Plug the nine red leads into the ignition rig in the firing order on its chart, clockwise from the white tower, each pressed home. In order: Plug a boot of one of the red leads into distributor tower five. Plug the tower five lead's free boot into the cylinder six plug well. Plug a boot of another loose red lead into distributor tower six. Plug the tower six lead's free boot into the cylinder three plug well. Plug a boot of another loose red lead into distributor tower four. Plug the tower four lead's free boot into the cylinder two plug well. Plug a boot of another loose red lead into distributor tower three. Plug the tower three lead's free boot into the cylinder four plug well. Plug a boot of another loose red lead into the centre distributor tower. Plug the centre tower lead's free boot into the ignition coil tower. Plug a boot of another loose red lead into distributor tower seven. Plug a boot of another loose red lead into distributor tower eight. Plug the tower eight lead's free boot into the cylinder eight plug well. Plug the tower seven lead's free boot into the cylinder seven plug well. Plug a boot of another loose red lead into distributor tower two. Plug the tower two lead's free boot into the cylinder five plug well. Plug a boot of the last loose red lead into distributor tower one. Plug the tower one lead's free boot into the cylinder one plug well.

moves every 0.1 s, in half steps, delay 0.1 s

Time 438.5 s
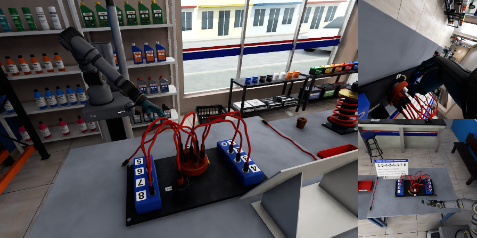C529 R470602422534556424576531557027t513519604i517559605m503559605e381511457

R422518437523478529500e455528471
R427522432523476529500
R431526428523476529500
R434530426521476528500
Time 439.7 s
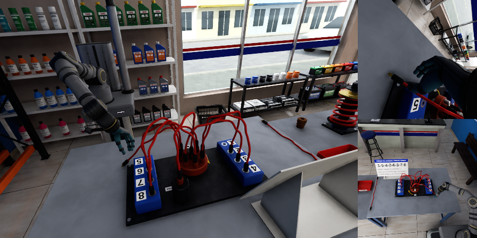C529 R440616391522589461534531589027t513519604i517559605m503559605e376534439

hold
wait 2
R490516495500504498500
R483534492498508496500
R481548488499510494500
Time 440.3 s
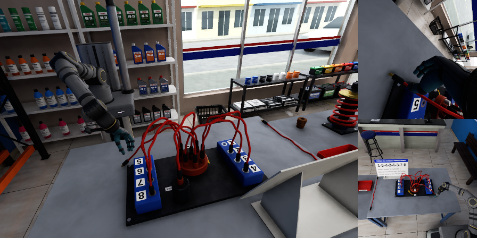C529 R440617391522589460534531589027t513519604i517559605m503559605e376534439

R485550486499508494500
R492544485498506496500
R497534488
R501518492
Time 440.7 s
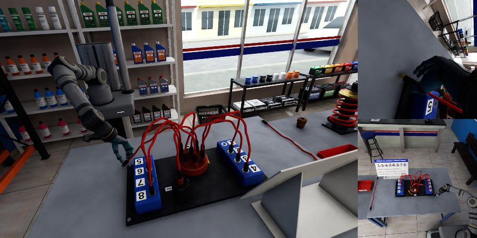C529 R437626388523588458540531586027t513519604i517559605m503559605e374539437

R500508498500500498500
hold
hold
hold
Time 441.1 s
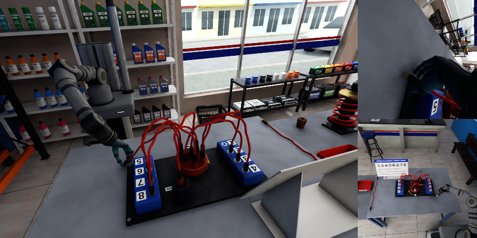C529 R437628387523588458541530586027t513519604i517559605m503559605e374541437

Rt500504500i500497500m500495500
hold
Ri500497500m500495500
Rt500503500i500497500m500495500
Ri500497500m500495500
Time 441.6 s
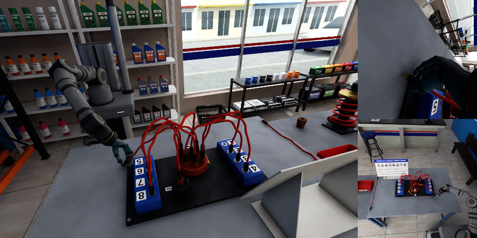C529 R437628387523588458541530586020t513522604i517556605m503555605e374541437

Rt500503500i500497500m500495500
Ri500497501m500495500
Rt500499501i500497501m500497500
Rt500498500i500496500m500500499
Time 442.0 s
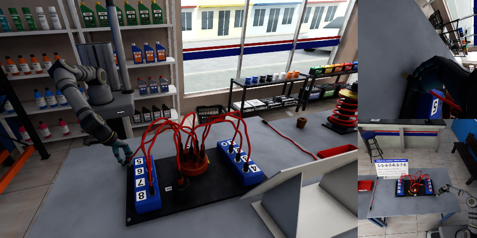C529 R437628387523588458541530586014t513524604i517553605m503550606e374541437

Ri500493499m500501499
Ri500494500
Ri500496500
Rt501510498i500497498m500498499
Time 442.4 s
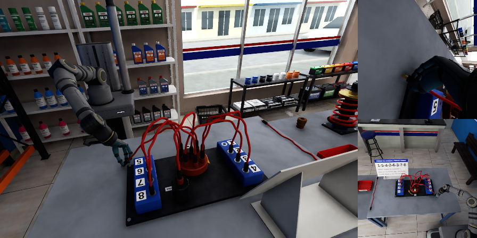C529 R437628387523588458541530586014t513522604i518548606m503550605e374541437

Rt502518495i500492496m500495498
Rt502524492i499488494m501493497
Rt502520493
Rt502520493i499486494m501493497
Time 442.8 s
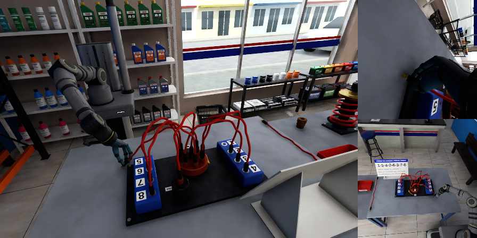C529 R437628387523588458541530586010t513525604i518548605m503549604e374541437

hold
hold
R500472500498504498500
R500444500497508494500
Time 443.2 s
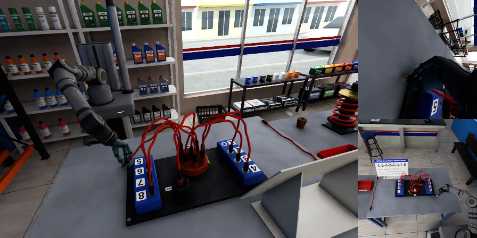C529 R437628387523588458541530586010t513525604i519547605m504549605e374541437

R500422500492514485500
R502418502488522479500
R504422502485526474500
R506432505485526472500
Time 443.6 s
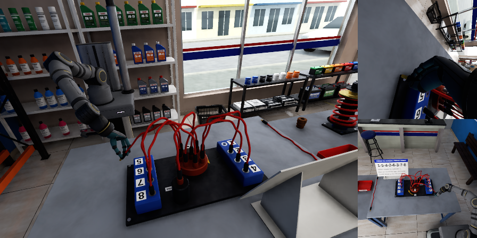C529 R437616387526584452551531581010t513525604i519547605m504549605e369532441

R510444505485526472500
R514456504485528472500
R520468504485528472500
R526478505485528472500t504520493
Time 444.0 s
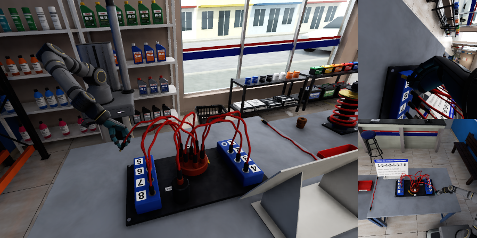C529 R439605388530573439569528567010t513525604i519547605m504549605e360525447

R530486505485528472500
R534492506485528472500
R536498506483526472500
R540500504483526472500
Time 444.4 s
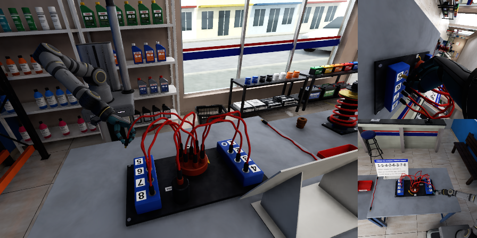C529 R445601388529561427584520550010t513525604i519547605m504549605e355526448

R546504499483528472500
R553508494485528472500e502572462
R562516481487524474500e523584454
R566524467488518481500e539586456
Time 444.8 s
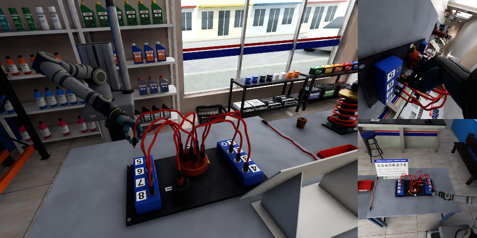C529 R453601388525548416594508533010t514525604i519547605m504549605e354535443

R554534462491512487500e544574465
R536538466e531560477
R517526478498504496500
hold
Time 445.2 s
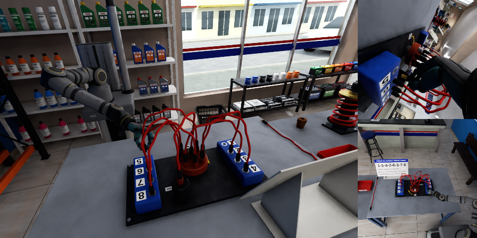C529 R463607382521541411597500524010t514525604i519547605m504549605e361549436

hold
hold
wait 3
R500504502508498503500
R500510504515498506500
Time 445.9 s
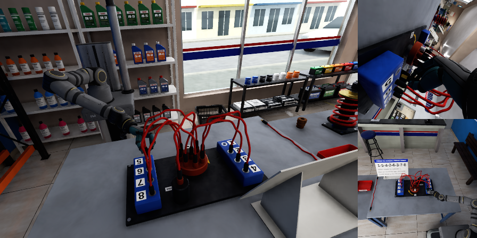C529 R464608380521541411597500523010t514525604i519547605m504548605e362551435

R500516504516498504500t504521493
R500518502510500503500
hold
R498506500502500500500
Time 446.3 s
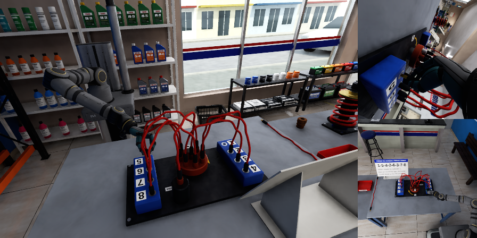C529 R464611381521548415597500524010t515525604i520547605m504548604e363549435

hold
hold
hold
hold
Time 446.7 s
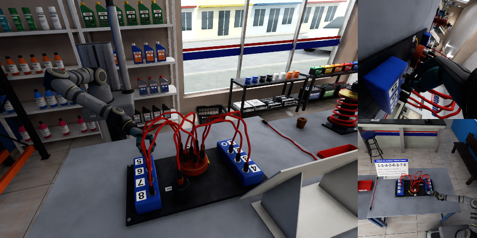C529 R464612381521549415597500524009t515525604i519547605m504548604e364549435

R500502500t503523490i497484492m500492496
R500506500500500498500t503526489i497483491
R498510498503500490500
R496512498506500481500
R494516497507500475500t504527488
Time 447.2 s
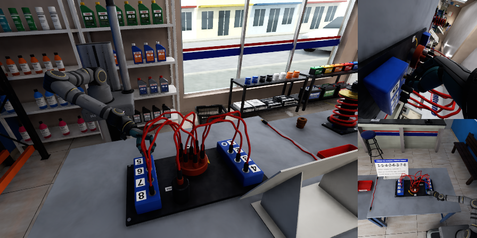C529 R464613381523549416597496524009t514525604i518546605m504548604e363551435

R494516495507500473500
R496516496504500478500
R497518494504500486500
R496522496t508525489i499483492m500489495
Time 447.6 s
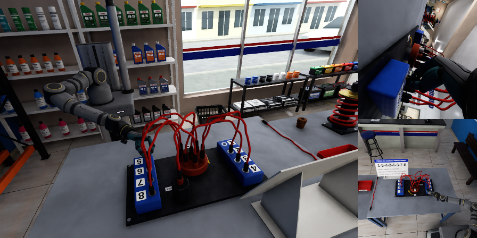C529 R463615381530548417595481524009t511527604i518547605m504550605e356566436

R494522497
R496520500
R498516502t506524490m500489496
R500516502501500506500
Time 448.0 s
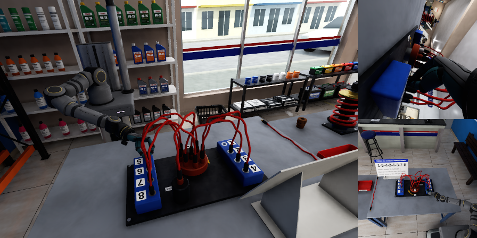C529 R463616381531547417595479524009t508527603i515548605m504550605e354570437

R502514500501500510500
R504512498498500514500
R502510496498500516500
R500510496498500514500
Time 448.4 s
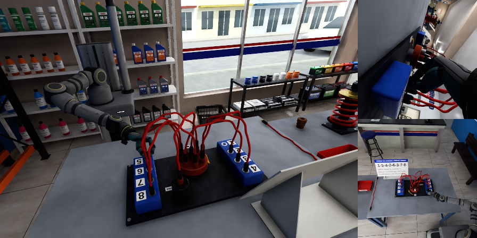C529 R464616382528548417596485524009t506528603i514547605m504550606e356566436

Re508488497
hold
Rt509525490
hold
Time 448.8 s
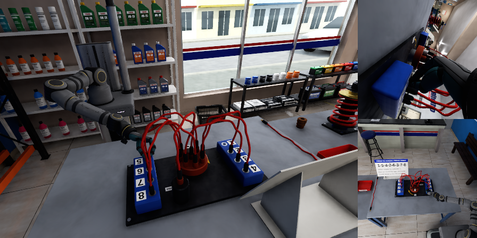C529 R464617382526549417596490524009t507527603i514547605m504550606e359562435

R498508496502500498500t509526488m500489494
R498512496503500488500t509528487i502481491
R496514496506500481500
R496514496506500483500t510528487m500488494
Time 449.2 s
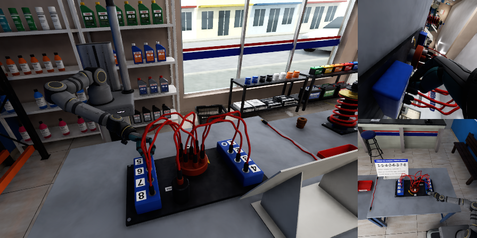C529 R464617382528548417596486524008t507527603i516547605m504550606e357564436

R496510496503502492500
R500508496499500510500
R502504496496500520500
R502502496496500518500
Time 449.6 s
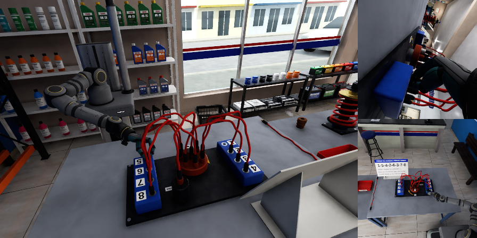C529 R463617381529548417596484524008t506528603i517546605m503551606e355569437

hold
hold
hold
R502502498499500512500
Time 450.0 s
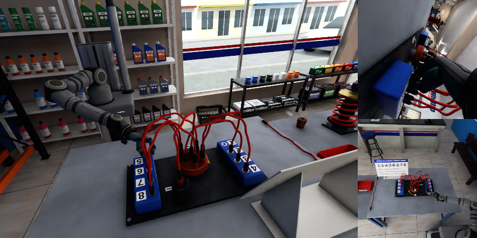C529 R464617381526549417596489524008t508527603i518546605m503550606e358562435

R502500498496500520500t508521492i499487494m501491496
R502498498496502520500t503507498i500495498m500497499
R502498498497502512500t499500500i500501500m500501500
R500494498t499500500m499502500
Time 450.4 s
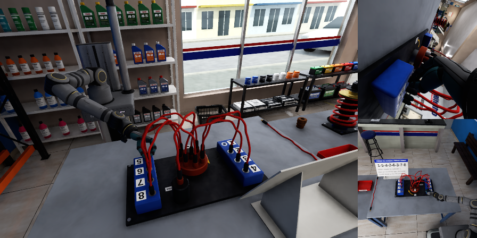C529 R464617381521549416597499524010t509526604i517547605m504550606e363554435

R500490498t504504500m500499499
R500488498t505511499i500496499m500496499
R500490498500500498500t504518495i500490497m501493498
R498498498503500490500t503526489i499484493m501491496
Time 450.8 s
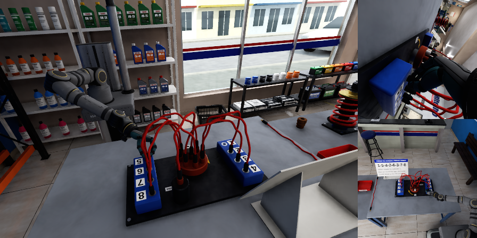C529 R464615381520549415597500524011t512525605i518548605m503550605e364551435

R496504498504500482500t502529487i499482492m501490495
R494508495505500476500t502529487e457580503
R494510495505500476500m500489495e457588509
R495510493504500484500i503483492
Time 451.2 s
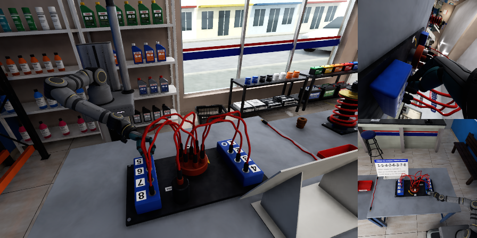C529 R464616381526549417597489524009t509527604i514547605m504550606e360559435

R494510495
R496508498
R498510500
R502508500500500504500
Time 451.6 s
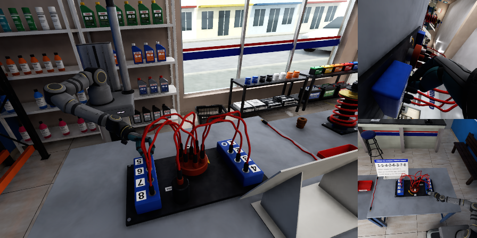C529 R463616381528548417596484524008t508528604i516547605m504551606e356566436

R502508498499500508500
R502508498499500512500
R502506496499500512500
R502506496499500510500
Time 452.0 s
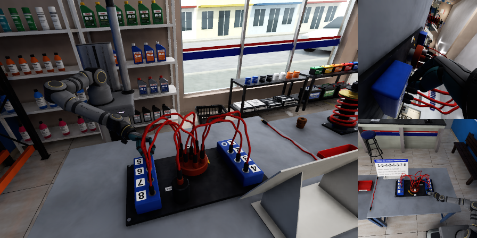C529 R464616382526548416597489524008t508528604i516547605m504550606e358563435

R500506496
hold
hold
R502502496499500510500
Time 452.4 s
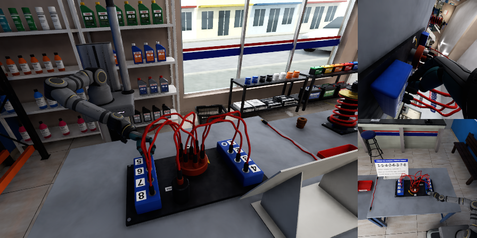C529 R464616382525549416597492524008t509527604i516547605m504550606e359560435

R502498496496500518500t504522492i501487495m500491496
Rt501508498i501496499m500497499
R502500498499500508500t499500500i499500500m500501500
R500500498t498500499i499501499m500502500
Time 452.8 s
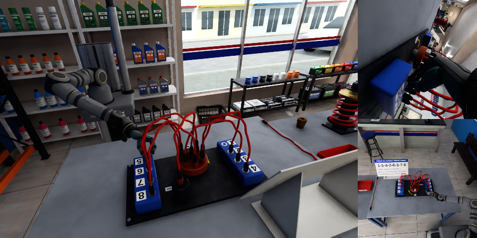C529 R464616381521549415597499524010t511526605i517547605m504549606e363553435

Rt498500499i499502499m500503500
Rt499499499i499503500m500503500
Rt500496499i499507500m500506500
Rt502493500i501511501m500508500
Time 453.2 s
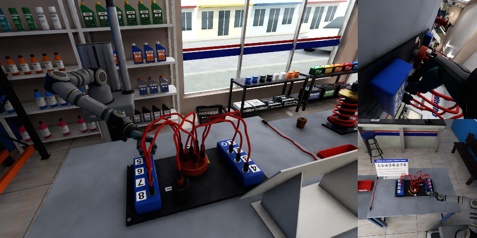C529 R464616381521549415597500524015t509523604i516550605m504553606e364552435

hold
Rt502498501i502505501
R498498502i501501500
R494484517t501501500
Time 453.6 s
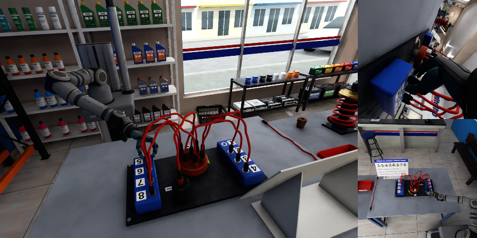C529 R464616381521549415597500524030t511518605i517560606m504560606e364552435

R490468537t501501500
R486450553
R486442559e478442520
R486444555
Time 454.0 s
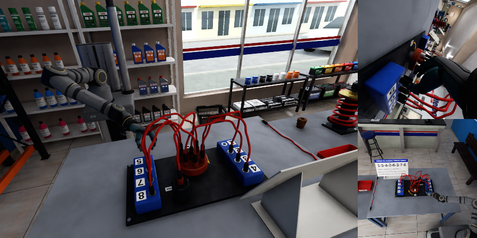C529 R462609388521549415597500524028t512519605i517559605m504560606e362546437

R487452543
R491470525
R497486512
hold
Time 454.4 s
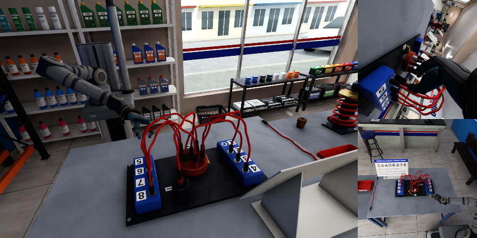C529 R460601396521549415597500524028t512519605i517559605m504560606e359537440

hold
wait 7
R494482517
R490458535
R487430547e487432541
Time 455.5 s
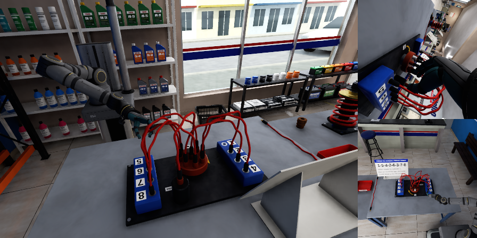C529 R460601397521549415597500524028t512519605i517559605m504560606e358536441

R487412545e488420555
R490400539e490412569
R492394533e497410584
R493392527e502414595
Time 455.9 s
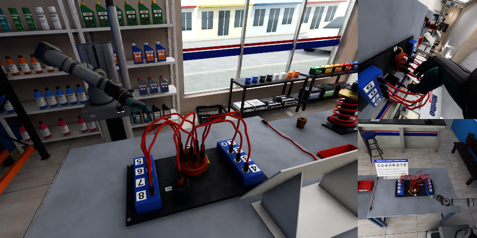C529 R458585405521549415597500524028t512519605i517559605m504560606e356522451

R496392522e507422601
R496398516e511434600
R497406510
R497422506
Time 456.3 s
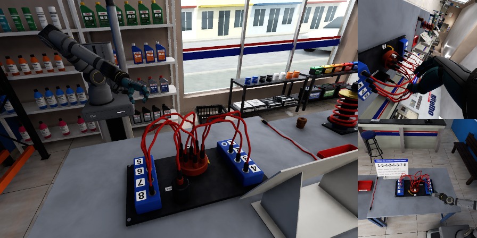C529 R457565410521549415597500524028t512519605i517559605m504560606e357506469

R500438504
R500464502
hold
hold
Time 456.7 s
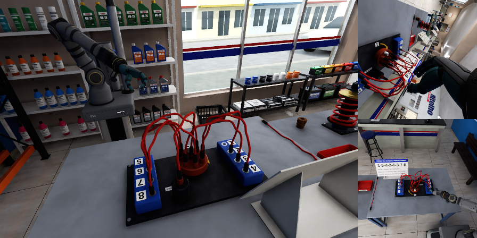C529 R457553411521549415597500524028t512519605i517559605m504560606e360500482

hold
hold
B500502500
B500506500
B500514500
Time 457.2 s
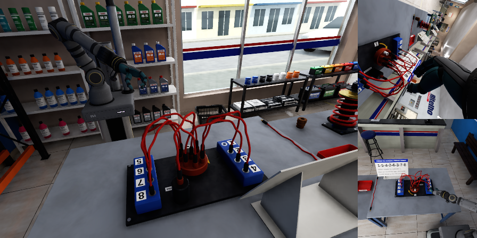C529 R457553411521549415597500524028t512519605i517559605m504560606e360500482

R502500498 B500522500
B500529500
B499535500
B499542500
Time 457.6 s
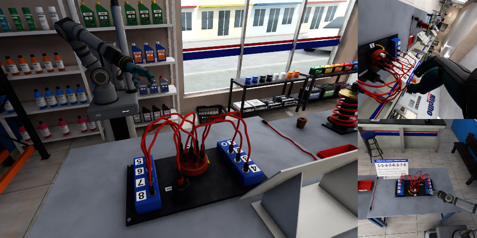C529 R465553413521549415597500524028t512519605i517559605m504560606e369500484

B500548500
B500554500
B499559500
B499563499
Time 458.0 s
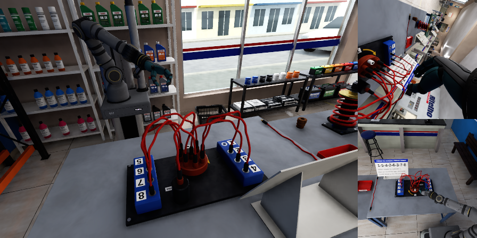C529 R485553418521549415597500524028t512519605i517559605m504560606e388500489

B500566499
B500569500
B499571500
B499572500
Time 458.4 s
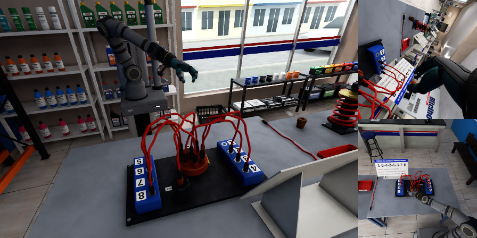C529 R512553424521549415597500524028t512519605i517559605m504560606e416500496

B499573500
B499572500
B500571500
B500569500
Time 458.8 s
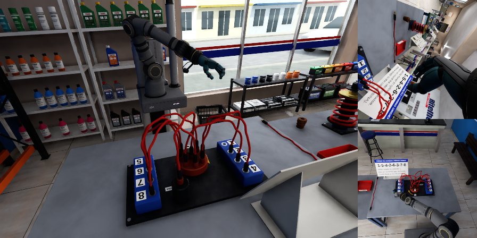C529 R543553432521549415597500524028t512519605i517559605m504560606e446500504

B499567500
B499563499
B500558499
B500554500
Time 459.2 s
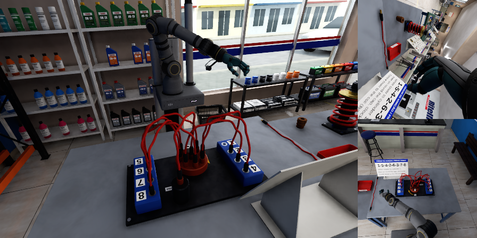C529 R571553439521549415597500524028t512519605i517559605m504560606e474500511

B499549500
B499542500
B500536500
B500529500
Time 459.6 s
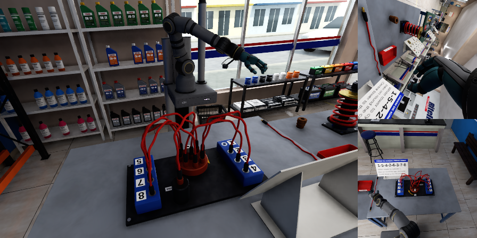C529 R592553444520549415597500524028t512519605i517559605m504560606e495500516

B500522500
B500514500
B500507500
hold
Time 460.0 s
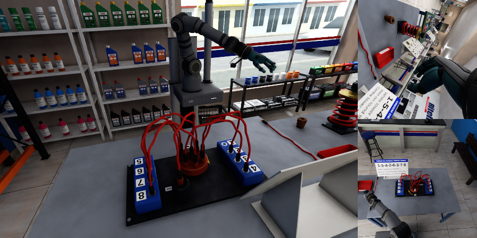C529 R601553447520549415597500524028t512519605i517559605m504560606e504500518

hold
hold
hold
hold
R502494498502498496500
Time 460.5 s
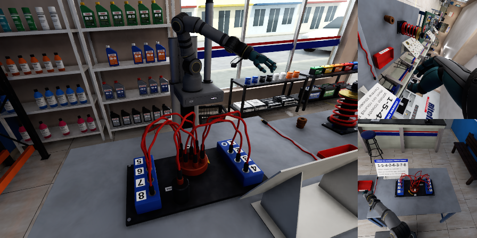C529 R602553447521549415597500524028t512519605i517559605m504560606e505500518

R511484495507496491500
R519472492514494483500
R528462487521490476500
R534464484529486471500
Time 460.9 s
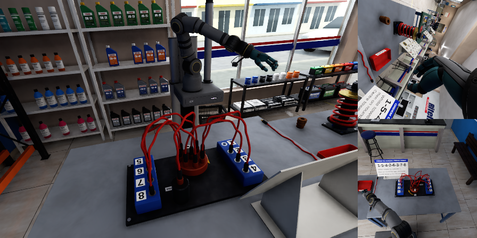C529 R604550446525551418597494525028t512519605i517559605m504560606e504501516

R537476476539484470500e486538422
R539500470549484473500e496550409
R544536467556484482500e511560399
R547578471561484493500e532570395
